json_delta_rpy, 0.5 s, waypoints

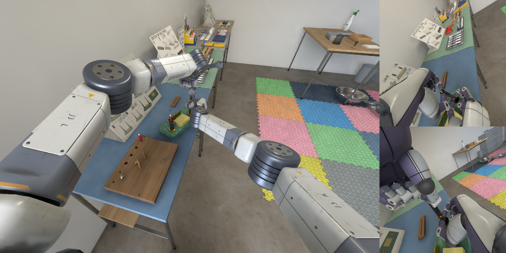R 798 153 871, 57 70 -44, 77 -64 0, 1, tips 18 35 106, 19 56 108, 7 45 62, -10 43 56, -22 42 51. L 792 149 940, 5 3 -100, -88 -48 -6, 1, tips 17 -34 106, 18 -57 108, 7 -45 63, -10 -43 56, -22 -42 51. Head 12 44. Camera 131 17 1348, 71 15 -69, 20 -98 0

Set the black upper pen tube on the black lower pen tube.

{"right": {"position": {"x": -0.5, "y": 1.0, "z": 0.2}, "rotation": {"roll": -0.5, "pitch": -0.1, "yaw": 0.5}, "grip": 0.00, "thumb": {"thumb_x": 2.3, "thumb_y": 14.6, "thumb_z": -7.2}, "index": {"index_x": 2.2, "index_y": -13.8, "index_z": -9.0}, "middle": {"middle_x": 0.0, "middle_y": -0.8, "middle_z": 0.7}, "ring": {"ring_x": -0.1, "ring_y": 0.3, "ring_z": -0.2}, "little": {"little_x": 0.7, "little_y": -0.7, "little_z": 0.0}}, "left": {"position": {"x": 1.9, "y": 0.9, "z": 0.0}, "rotation": {"roll": -0.4, "pitch": 0.9, "yaw": -47.3}, "grip": 0.00, "thumb": {"thumb_x": 1.9, "thumb_y": -14.5, "thumb_z": -7.0}, "index": {"index_x": 4.0, "index_y": 16.5, "index_z": -12.0}, "middle": {"middle_x": 0.0, "middle_y": 0.0, "middle_z": -0.1}, "ring": {"ring_x": -0.1, "ring_y": -0.2, "ring_z": -0.2}, "little": {"little_x": 0.3, "little_y": 0.0, "little_z": 0.0}}}
